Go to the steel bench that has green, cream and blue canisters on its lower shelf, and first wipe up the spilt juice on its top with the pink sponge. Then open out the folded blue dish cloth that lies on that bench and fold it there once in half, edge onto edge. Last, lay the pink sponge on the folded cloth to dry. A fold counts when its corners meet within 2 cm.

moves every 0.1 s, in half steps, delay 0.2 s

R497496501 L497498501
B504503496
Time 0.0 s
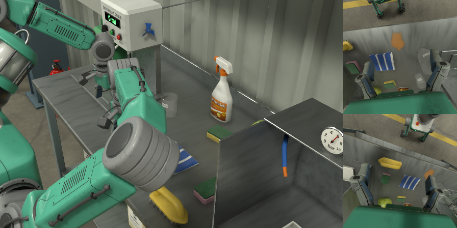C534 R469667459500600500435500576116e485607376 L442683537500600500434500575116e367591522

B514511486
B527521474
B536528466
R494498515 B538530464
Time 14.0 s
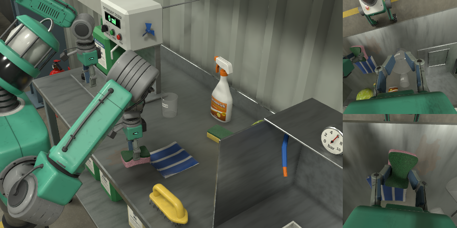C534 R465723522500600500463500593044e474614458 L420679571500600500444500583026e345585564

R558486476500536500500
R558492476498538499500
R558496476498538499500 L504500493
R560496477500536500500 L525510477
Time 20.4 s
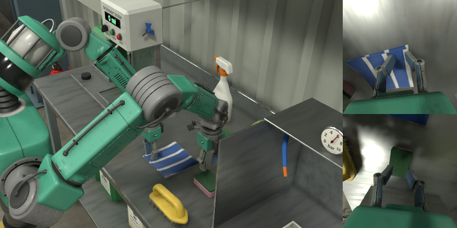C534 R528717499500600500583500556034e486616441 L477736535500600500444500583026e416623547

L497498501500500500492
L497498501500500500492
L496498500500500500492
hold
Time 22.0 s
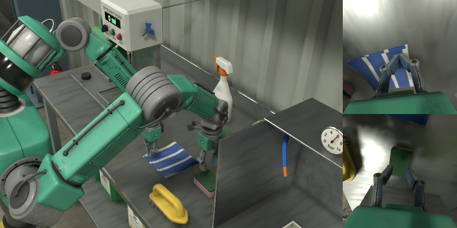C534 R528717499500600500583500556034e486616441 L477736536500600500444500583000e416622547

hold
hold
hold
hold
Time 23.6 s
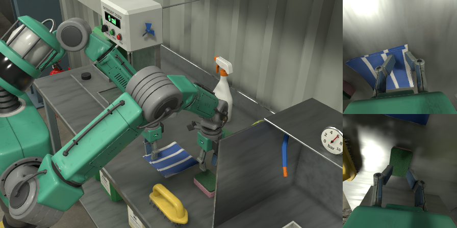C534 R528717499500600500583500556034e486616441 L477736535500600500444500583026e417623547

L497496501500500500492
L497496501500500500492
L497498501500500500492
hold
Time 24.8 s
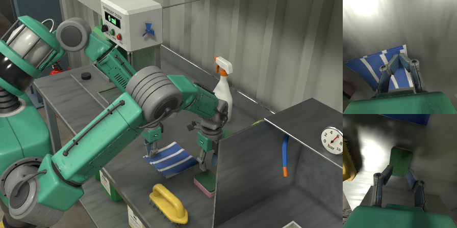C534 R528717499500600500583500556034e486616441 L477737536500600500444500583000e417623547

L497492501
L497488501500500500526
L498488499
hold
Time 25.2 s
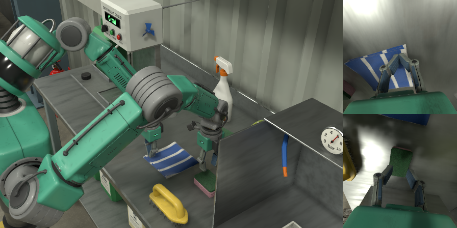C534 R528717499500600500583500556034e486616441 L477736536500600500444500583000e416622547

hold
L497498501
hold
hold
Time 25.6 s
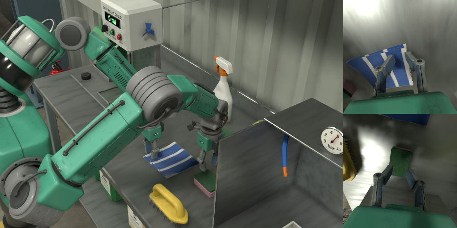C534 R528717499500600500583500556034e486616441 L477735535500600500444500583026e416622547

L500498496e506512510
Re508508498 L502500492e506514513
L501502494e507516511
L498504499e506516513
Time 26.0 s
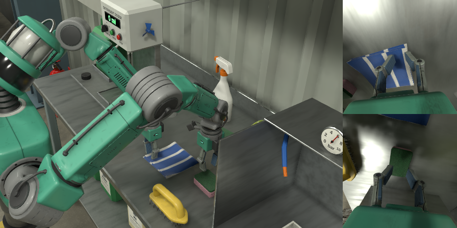C534 R528717499500600500583500556034e486616441 L478735535500600500444500583026e416622547

L497502501e506512510
L497500501e504510505
Le503508502
L497498501500500500490
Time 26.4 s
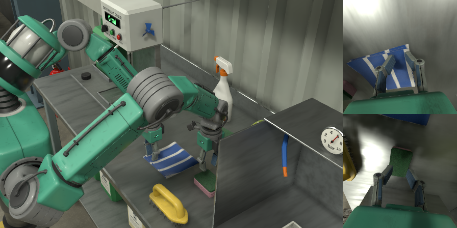C534 R528717499500600500583500556034e487616440 L478736534500600500444500583026e417624549

L497496501500500500490
L497498501500500500490
hold
L497498501500500500490
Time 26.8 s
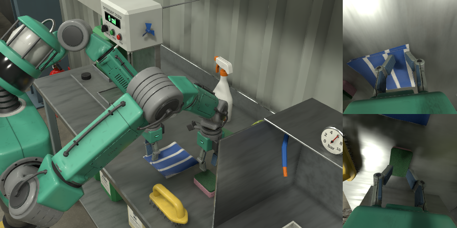C534 R528717499500600500583500556034e487616440 L478736534500600500444500583026e417624549

L497498501498500499492
L496498500498500499493
hold
L497496501500500500495
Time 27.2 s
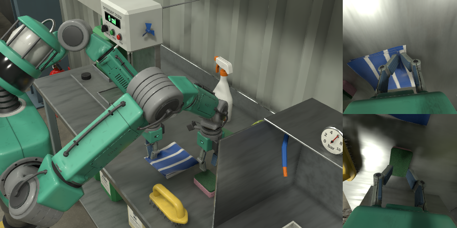C534 R528717499500600500583500556034e487616440 L478737534500600500444500583005e417624549

hold
hold
hold
hold
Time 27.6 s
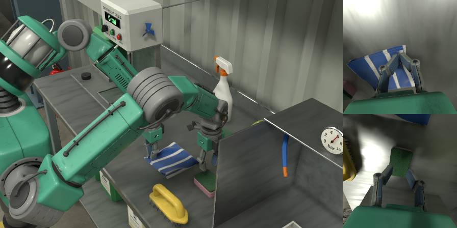C534 R528717499500600500583500556034e487616440 L478737534500600500444500583003e417624550

hold
R483480497499486490500 L505474499
R468464495498474483500 L515446497
R460456498497470482500 L520420498501498498500
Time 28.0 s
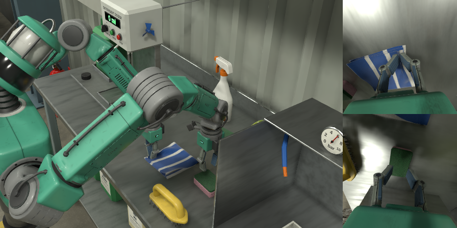C534 R528717499500600500582500557034e487616440 L478736534500600500444500583003e417624550

R460458498495470481500 L519404499501496498500
R464460498495470481500 L514396504500494500500
R464458498497470482500 L508394507499494502500
R462458499497470482500e459466490 L503394506500494500500
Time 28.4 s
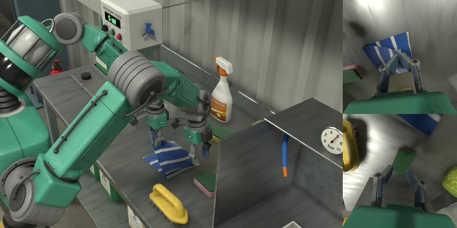C534 R520709498515599499566491574034e477606440 L483719534500600500442500581003e413618548

R462460499497470482500 L502394508500494500500
R461464500497470482500 L501394510500494500500e478478506
R457468503497470482500 L501394510500494500500
R454472508497470482500 L500394512500494500500
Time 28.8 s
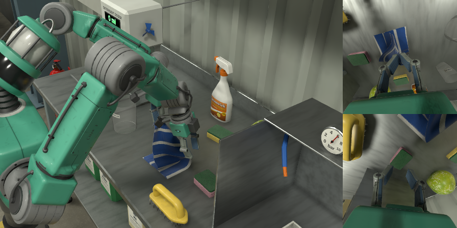C534 R513701498529596501546485587034e466597438 L484696535500600500438500579003e407610548

R453474510497470482500 L501394510500496500500
R451478509497470482500 L501394510500496500500
R450482511498470480500 L501394510500494500500
R451486513498470480500e437486517 L499394509500494500500
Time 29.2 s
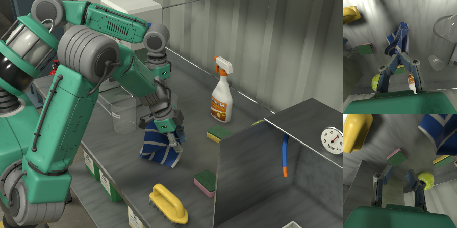C534 R503695499541591507523483596034e453590438 L485674538500600500435500576003e401605548

R450486515495470481500e449490512 L499396509502494501500
R450488515497470482500e455492506 L502402508500494500500
R450490515497470482500e455494506 L503412506500496500500
R450490515497470482500e455496506 L500430504500496500500
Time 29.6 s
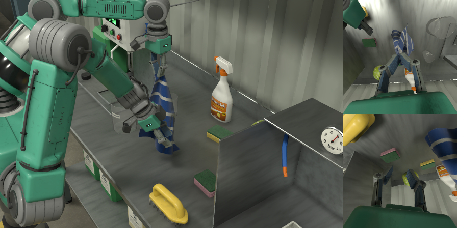C534 R493692502551584515498484599034e438587441 L486651540500600500432500573003e400603545

R450490515497470482500e457496503 L498452503
R448490514497470482500e474496497 L498474503
R450490515497470482500e497496489
R452490516497470482500e510496487
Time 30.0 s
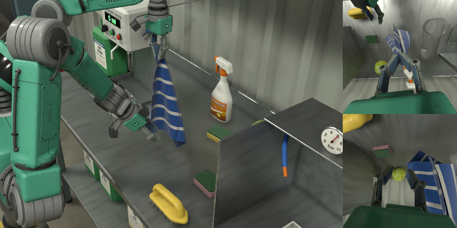C534 R482691506558577525474489596034e427585442 L486638541500600500430501572003e404605542

R450490515497470482500e513498489
R451490513498470483500e515498490
R456490512497474485500e517498494
R473492507499484490500e515500497
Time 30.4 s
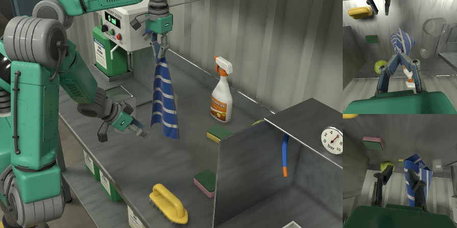C534 R472689509561570537452496588034e426584439 L487637541500600500430500572003e404606542

L498498499
hold
hold
hold
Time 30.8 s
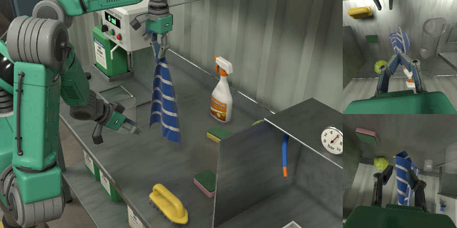C534 R467688510562566542443500582034e428584438 L487638541500600500430500572003e404606542

hold
L497498498
hold
hold
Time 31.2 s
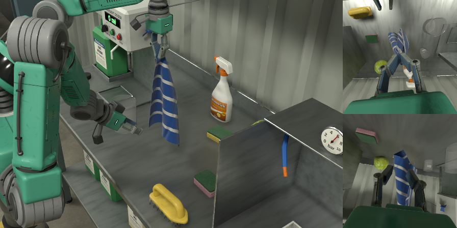C534 R467688510562567542443500582034e428584438 L487638541500600500430500572003e404606542

hold
hold
hold
hold
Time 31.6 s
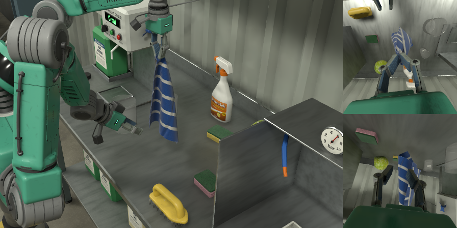C534 R467688510562567542443500582034e428584438 L487638541500600500430500572003e404606542

hold
hold
hold
hold
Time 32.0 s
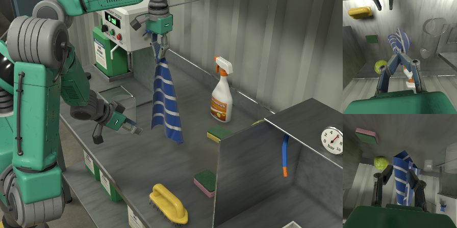C534 R467688510562567542443500582034e428584438 L487638541500600500430500572003e404606542

hold
hold
hold
hold
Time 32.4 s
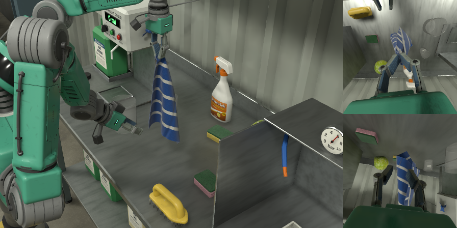C534 R467688510562567542443500582034e428584438 L487638541500600500430500572003e404606542

hold
hold
hold
hold
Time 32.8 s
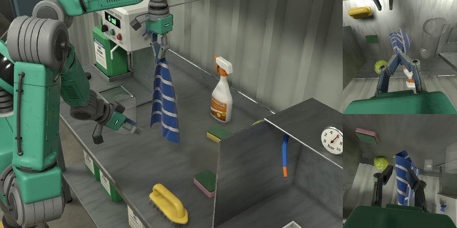C534 R467688510562567542443500582034e428584438 L487638541500600500430500572003e404606542

hold
hold
hold
hold
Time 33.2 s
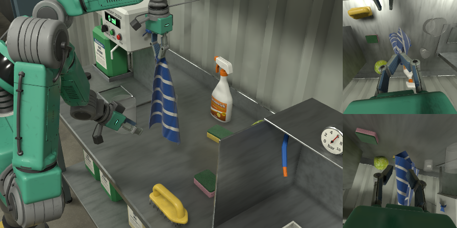C534 R467688510562567542443500582034e428584438 L487638541500600500430500572003e404606542

hold
hold
hold
hold
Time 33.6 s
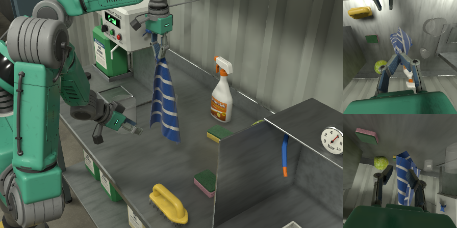C534 R467688510562567542443500582034e428584438 L487638541500600500430500572003e404606542

hold
hold
hold
hold
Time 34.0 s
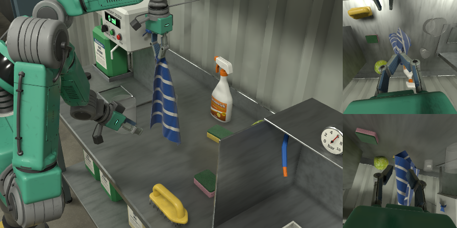C534 R467688510562567542443500582034e428584438 L487638541500600500430500572003e404606542

hold
hold
hold
hold
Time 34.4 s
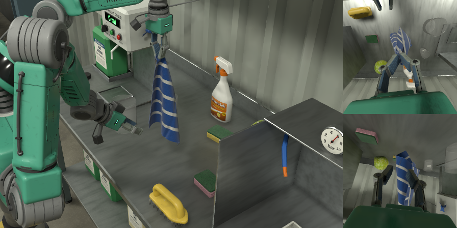C534 R467688510562567542443500582034e428584438 L487638541500600500430500572003e404606542

hold
hold
hold
hold
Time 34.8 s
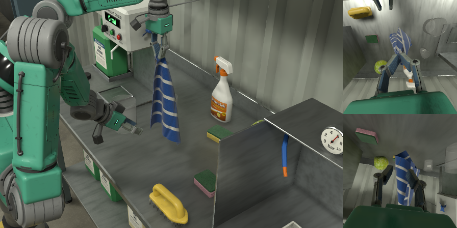C534 R467688510562567542443500582034e428584438 L487638541500600500430500572003e404606542

R505502512500486500491e548506500
R510508527501470498500e597514496
R516514532501466498500e617524493
R516514532503466499500e615532488
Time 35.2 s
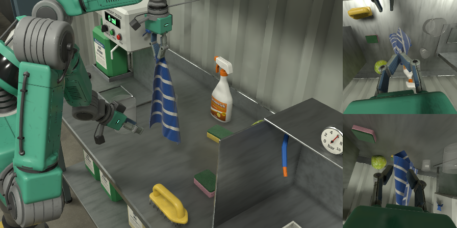C534 R468689512559566546438500578034e432584437 L486637541501600500430501572003e404606542

R513510530503464499500e600532486
R511510529503464499500
R510512531503466499500
R511516534503468499500 L496498500
